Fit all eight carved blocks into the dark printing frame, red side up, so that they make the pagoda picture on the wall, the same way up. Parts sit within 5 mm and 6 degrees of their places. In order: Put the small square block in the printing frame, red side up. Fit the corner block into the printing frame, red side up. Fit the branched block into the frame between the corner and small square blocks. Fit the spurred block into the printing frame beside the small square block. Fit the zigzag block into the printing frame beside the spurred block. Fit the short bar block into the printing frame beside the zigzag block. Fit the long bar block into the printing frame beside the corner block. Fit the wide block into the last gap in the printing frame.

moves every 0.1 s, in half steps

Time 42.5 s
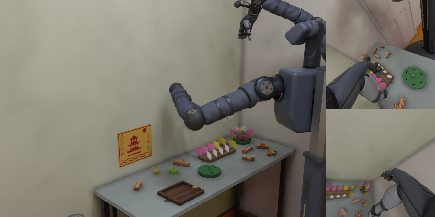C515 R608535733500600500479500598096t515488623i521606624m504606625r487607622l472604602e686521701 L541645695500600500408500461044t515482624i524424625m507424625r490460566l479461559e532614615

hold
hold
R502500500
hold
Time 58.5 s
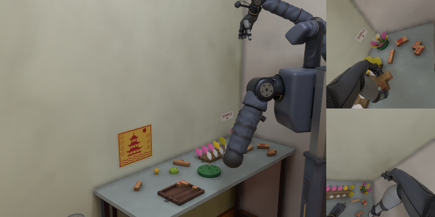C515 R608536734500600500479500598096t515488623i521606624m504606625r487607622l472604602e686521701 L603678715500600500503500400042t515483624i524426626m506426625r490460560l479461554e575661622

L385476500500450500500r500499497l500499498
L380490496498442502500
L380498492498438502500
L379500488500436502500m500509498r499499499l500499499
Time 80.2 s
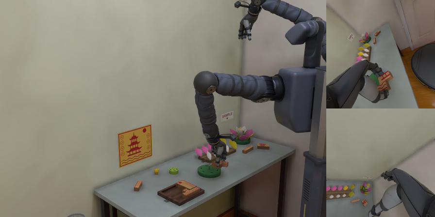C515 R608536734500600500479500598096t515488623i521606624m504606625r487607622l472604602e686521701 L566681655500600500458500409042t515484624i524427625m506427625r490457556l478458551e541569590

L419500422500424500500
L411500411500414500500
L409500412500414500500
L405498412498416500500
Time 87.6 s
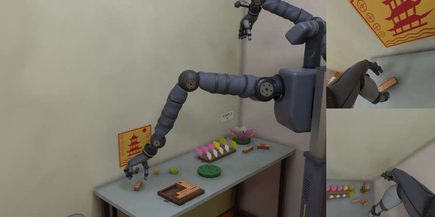C515 R608535734500600500479500598096t515488623i521606624m504606625r487607622l472604602e686521701 L467692638500600500598500482056t515489624i524418626m506418626r490460566l479461560e526574624

L500538500i500505500m500506500e495536505
L498530500t500496500i500505500m500506500e497528505
L500520500t500496500i500505500m500506500e498520500
L502512500t500496500i500505500m500506500e500512498
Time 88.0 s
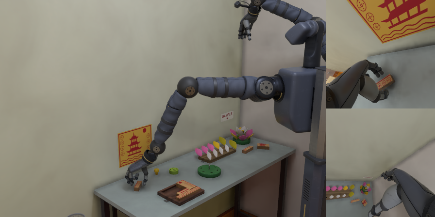C515 R608536734500600500479500598096t515488623i521606624m504606625r487607622l472604602e687521701 L466699638500600500598500481043t515483624i524425626m506426626r490460566l479461560e526580624

L502504500t500496500i500506500m500506500
Lt500496500i500506500m500506500
Lt500496500i500506500m500506500
Lt500495500i500506500m500506500
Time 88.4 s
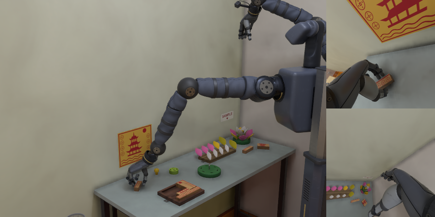C515 R608536734500600500479500598096t515488623i521606624m504606625r487607622l472604602e687521701 L467699638500600500598500481031t515479625i524432626m506433626r490460566l479461560e526581624

Lt500495500i500506500m500506500
L500496500t500495500i500506500m500506500
L496480499497502494500t500495500i500506500m500506500
L490466499492504489500t500499500i500506500m500502499
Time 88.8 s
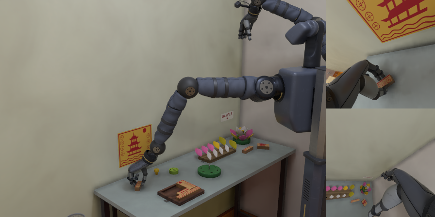C515 R608536734500600500479500598096t515488623i521606624m504606625r487607622l472604602e687521701 L466698638501600499598498481021t515475625i524438626m506439626r490460566l479461560e526580624

L482466500486506484500t500496499i499502499m500503498
L478476499481508476500t501488497i499504498m500505497r500500498l500500498
L476484501478510473500t501481495i499506497m500508497r500500497l500500497e497510523
L476492501478510475500t501480494i499508497m499509496l501500497
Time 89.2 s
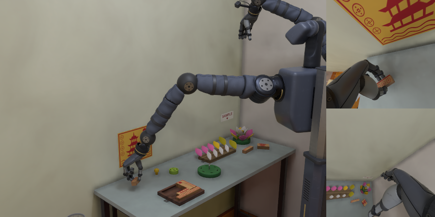C515 R609535734500600500479500598096t515488623i521606624m504606625r487607622l472604602e687521701 L463693637514598488596483477019t515474625i524440625m507440625r490460565l479461559e525578630

L480496499483506480500i498509497r500500497l501500497
L487496496488506486500m499510496r500500497
L495500509492510487500t502482495l500500498e503546461
L493500509492508487500r500500497l500500498e508568442
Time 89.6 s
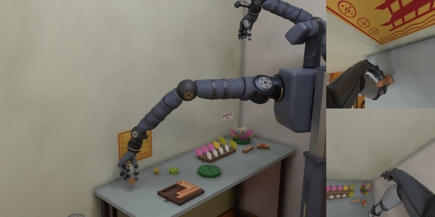C515 R608536734500600500479500598096t515488623i521606624m504606625r487607622l472604602e686521701 L460692637528593474590466474018t515473624i523440625m506440626r490460561l479461555e525586626

L481490491489502491500e515578445
L479488481489502493500r500499497l500499498e514570470
L488496487489504493500e511566492
L490498501491506491500
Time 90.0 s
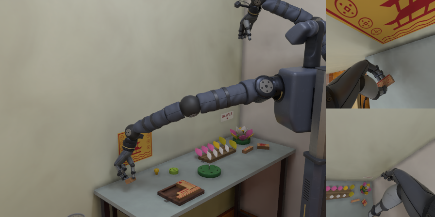C515 R608535733500600500479500598096t515488623i521606624m504606625r487607622l472604602e687521701 L457690635533588467587458475018t515473624i523440625m506440626r490459558l479460553e528601618

L492496501491506491500t501482495r499499498l500499498
L497496505493506491500
L501498504
Lr500498499l500499499
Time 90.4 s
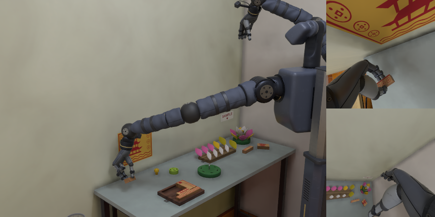C515 R608536734500600500480500598096t515488623i521606624m504606625r487607622l472604602e686521701 L456690636537585462583451474018t515473624i523440625m506440626r490459556l478459551e529609625

hold
hold
hold
hold
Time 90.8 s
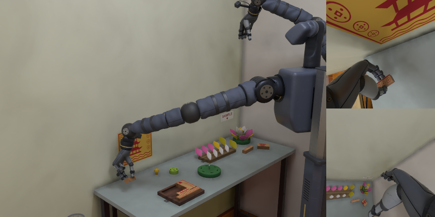C515 R608535734500600500479500598096t515488623i521606624m504606625r487607622l472604602e686521701 L456690635537585462584452474018t515473624i523440625m506440626r490457556l478458550e529609625

Le502510502
Le504520501
Le504522499
L500500500e506522501
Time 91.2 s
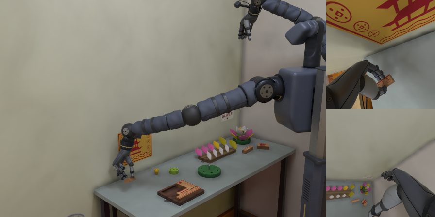C515 R608536734500600500480500598096t515488623i521606624m504606625r487607622l472604602e687521701 L456690635537585462584452474018t515473624i523440625m506440626r490457556l478458550e530612625

Le507524505
Le507524507
Le507522507
Le507522509
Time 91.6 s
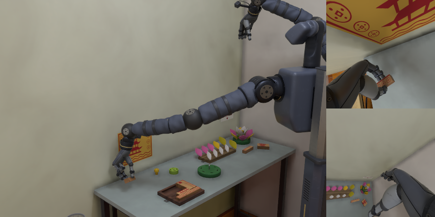C515 R608536734500600500479500598096t515488623i521606624m504606625r487607622l472604602e687521701 L456690635537585462584452474018t515473624i523440625m506440626r490457556l478458550e531616626

Le508522511
Le506522513
Le506520515
Le506518517
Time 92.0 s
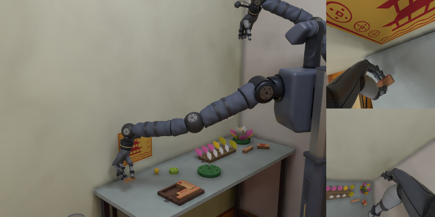C515 R608536734500600500479500598096t515488623i521606624m504606625r487607622l472604602e687521701 L456690636537585462584452474018t515473624i523440625m506440626r490457556l478458550e533621628

Le504516518
hold
hold
L500498500498500500500
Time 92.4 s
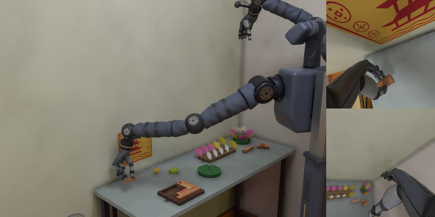C515 R608536734500600500479500598096t515488623i521606624m504606625r487607622l472604602e686521701 L456690636537585462584452474018t515473624i523440625m506440626r490457556l478458550e534623631

hold
hold
L517494494505492505500
L536490483508482511500e549566431
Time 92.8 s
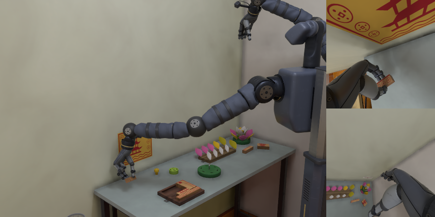C515 R608536734500600500480500598096t515488623i521606624m504606625r487607622l472604602e686521701 L458689635536586464586454477018t515473624i523440625m506440626r490457556l478458550e535626627

L549488471508476513500
L550486469508472515500
L552488471508470515500
L553490473508468515500
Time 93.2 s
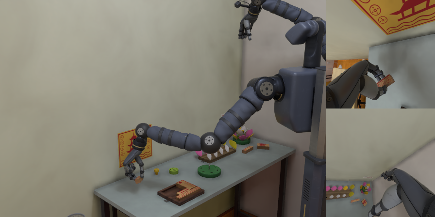C515 R608535733500600500479500598096t515488623i521606624m504606625r487607622l472604602e686521701 L467687630532592476593465491018t515473624i523440625m506440626r490457556l478458550e549640613

L551492473506468513500t500482495
L551494473506468513500
L549496475506470513500
L549498475504470514500
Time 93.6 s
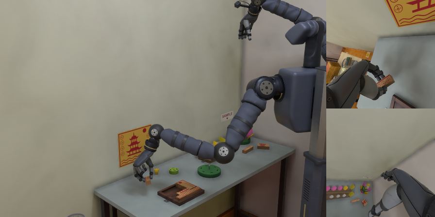C515 R608535733500600500479500598096t515488623i521606624m504606625r487607622l472604602e686521701 L479686624525596489596476514018t515473624i523440625m506440626r490457556l478458550e563649607

L547498477504468514500
L547498477504468512500
L547498475504468512500
L547498477502468514500
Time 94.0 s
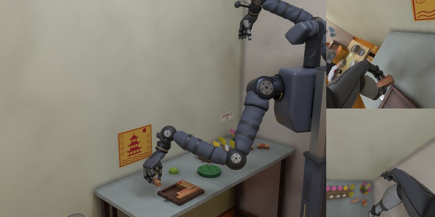C515 R608536734500600500479500598096t515488623i521606624m504606625r487607622l472604602e686521701 L488685619518598496593484534018t515473624i523440625m506440626r490457556l478458550e576656606

L547498477502468514500
L547498477502468512500
L547500477500468512500
L548500479498470512500e555516505
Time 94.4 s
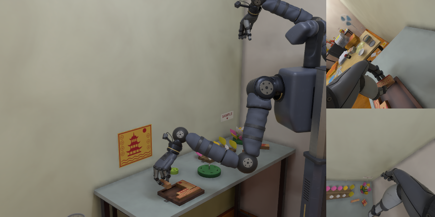C515 R608536734500600500480500598096t515488623i521606624m504606625r487607622l472604602e687521701 L499685614507600501581494558018t515473624i523440625m506440626r490457556l478458550e588661608

L542508482498474512500e551514505
L534522485497478510500e548512510
L523526491499486506500
L510518497
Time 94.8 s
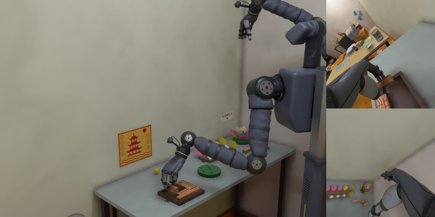C515 R608535734500600500479500598096t515488623i521606624m504606625r487607622l472604602e686521701 L505689611500600500573500569018t515473624i523440625m506440626r490457556l478458550e598664609

L502510500
hold
L500502500i499508498
hold
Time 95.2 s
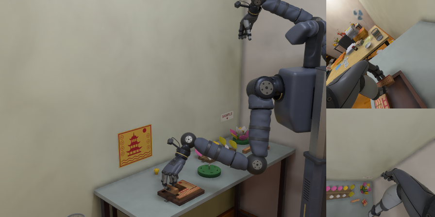C515 R608536734500600500479500598096t515488623i521606624m504606625r487607622l472604602e686521701 L505690611500600500573500569018t515473624i523440626m506440626r490457556l478458550e599664609

hold
hold
L496504499
L494508499500502500500
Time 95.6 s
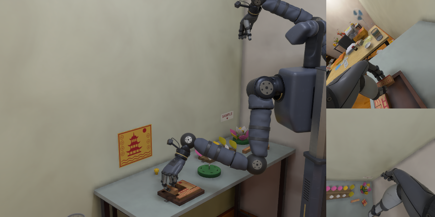C515 R608536734500600500479500598096t515488623i521606624m504606625r487607622l472604602e687521701 L504691611500600500573500568018t515473624i523440626m506440626r490457556l478458550e599664609

L496516499
L502520500500502500500
L507514505
L509504509
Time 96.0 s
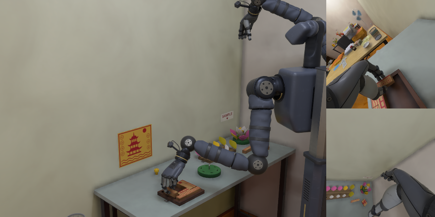C515 R608535734500600500479500598096t515488623i521606624m504606625r487607622l472604602e687521701 L505694611500600500574500567018t515473624i523440626m506440626r490457556l478458550e600664610

L507500507
L504502501
L500512500
L500520498
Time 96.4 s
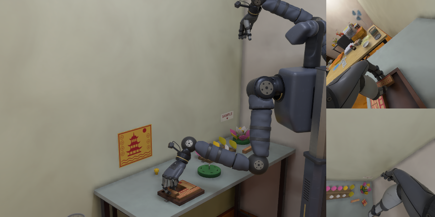C515 R608535734500600500479500598096t515488623i521606624m504606625r487607622l472604602e687521701 L505696612500600500574500567018t515473624i523440626m506440626r490457556l478458550e601664610

L500514498
L501504496
L503500492
L503500492
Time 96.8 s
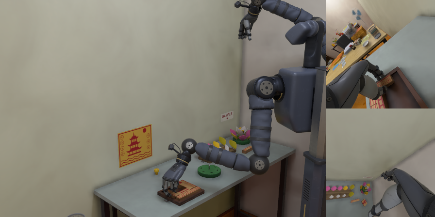C515 R608536734500600500479500598096t515488623i521606624m504606625r487607622l472604602e687521701 L506697611500600500574500567018t515473624i523440626m506440626r490457556l478458550e602664610

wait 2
Lt501486496i499506498m499507497
L500502498t500495499i500502499m500502499
Lt500501500i500499500m500499500
L500494500t500502500i500497500m500498500
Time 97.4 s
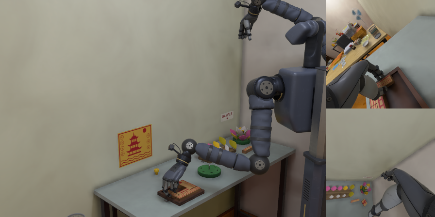C515 R608536734500600500480500598096t515488623i521606624m504606625r487607622l472604602e687521701 L506697610500600500574500567020t515474625i524439626m506440626r490457556l478458550e602664610

L502474500t500503500i500496500m500496500
L503450504t500504500i500496500m500496500
L507426523500502500500t500510500i500487500m500486500r500502504l500502504
L512414547500504500500t500507500l500501503e474500504
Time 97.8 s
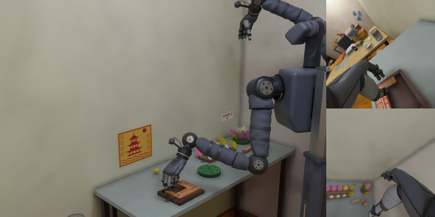C515 R608536733500600500479500598096t515488623i521606624m504606625r487607622l472604602e686521701 L506690611500600500574500567028t515478625i524435626m506435626r490457556l478458550e600664610

L523426578500508500500t500503500r500502507l501502506e476502513
L530446601500514500500r500500504l501501502
L536468614500520498500r500500503l501502503
L538486618500524498500r500500502l501501503
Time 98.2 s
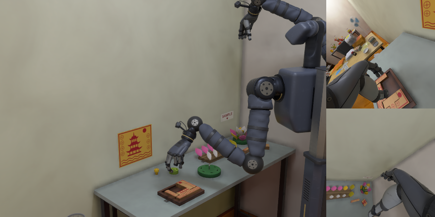C515 R608536734500600500479500598096t515488623i521606624m504606625r487607622l472604602e686521701 L513675632500600500580500559044t515482625i524424626m506424626r490459562l479461556e596665615

L539496620500528500500r500500502e502508532
L541500620502530500500r500500502e502506528
L542500617502532498500r500500502
L546500617500534498500l500499501
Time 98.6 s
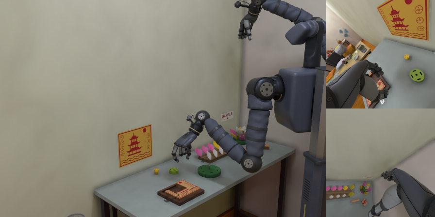C515 R608535733500600500480500598096t515488623i521606624m504606625r487607622l472604602e686521701 L522675658500600500591500540044t515482625i524424626m506424626r490459565l479462559e597667622

L550500616500534500500r500501501
L554500614502532500500
L558500611502532500500e503504536
L561500609502532500500e501502536
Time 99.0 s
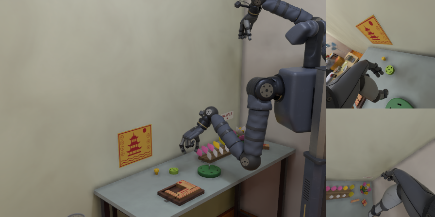C515 R608536734500600500480500598096t515488623i521606624m504606625r487607622l472604602e686521701 L533675683500600499599501517044t515482625i524424626m506424626r490460566l479461560e598668630

L567500604502534498500
L570500601502534498500
L576500601500532500500
L582500596500532500500
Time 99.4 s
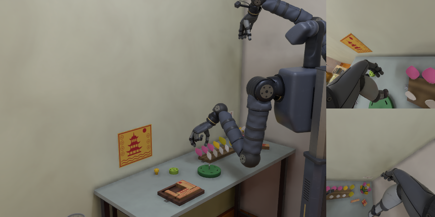C515 R608536734500600500480500598096t515488623i521606624m504606625r487607622l472604602e686521701 L549675705500600499600500492044t515482625i524424626m506424626r490460566l479461560e600668639

L587500589502532500500e517500536
L592500582502532500500e518498532
L599500575502534500500e524498531
L605500570502534498500e528496530
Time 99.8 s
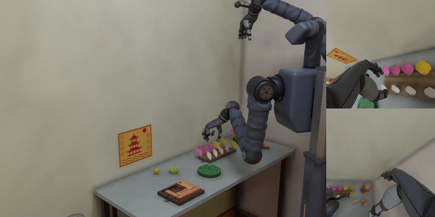C515 R608535734500600500479500598096t515488623i521606624m504606625r487607622l472604602e686522700 L566675721499600500596501471044t515482625i524424626m506424626r490460566l479461560e604668647

L608500564500532498500e506496527
L611498557500532500500e500494526
L610502554500530500500e504494530
L613502555502528498500e503492538
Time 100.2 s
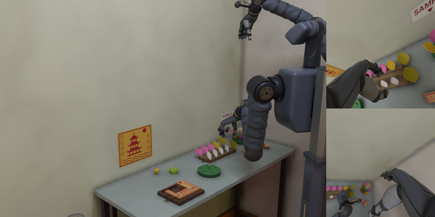C515 R608536734500600500480500598096t515488623i521606624m504606625r487607622l472604602e686521701 L593675736499600500585501447044t515482625i524424626m506424626r490460566l479461560e606667653

L613508555502524498500e496488545
L610520552500520498500e493486549
L597538545500514498500e496486543
L578554540500508498500e494488533
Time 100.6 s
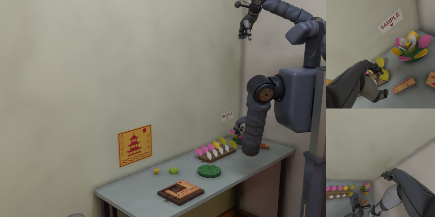C515 R609536734500600500480500598096t515488623i521606624m504606625r487607622l472604602e686521701 L614678746499600500576500435044t515482625i524424626m506424626r490460566l479461560e606664663

L550558525e496494517
L521552509e498502498
L504534501
L500518500
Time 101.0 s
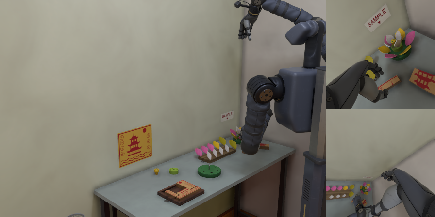C515 R608536734500600500480500598096t515488623i521606624m504606625r487607622l472604602e686522700 L624689750500600499575500433044t515482625i524424626m506424626r490460566l479461560e605664665

hold
L500502500
hold
hold
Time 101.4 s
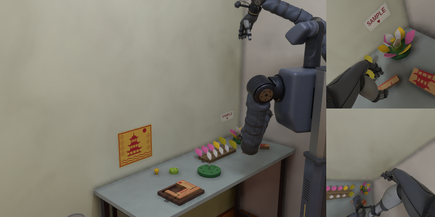C515 R608536734500600500479500598096t515488623i521606624m504606625r487607622l472604602e686522700 L624690750500600500575500433044t515482625i524424626m506424626r490460566l479461560e605664665

L498518500t500495500i500505500m500505500
L498534500i500506500m500506500
L500538500t500495500i500506500m500506500
L500532500t500495500i500506500m500506500
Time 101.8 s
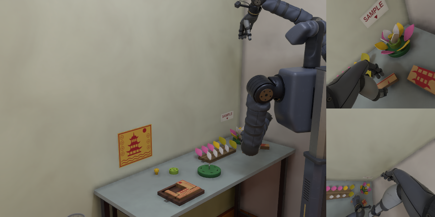C515 R608536734500600500479500598096t515488623i521606624m504606625r487607622l472604602e686522700 L624697751500600499575500433033t515477625i524430626m506430626r490460566l479461560e606664663

L500522500t500495500i500506500m500506500
L500512500t500495500i500506500m500506500
Lt500495500i500506500m500506500
Lt500495500i500506500m500506500
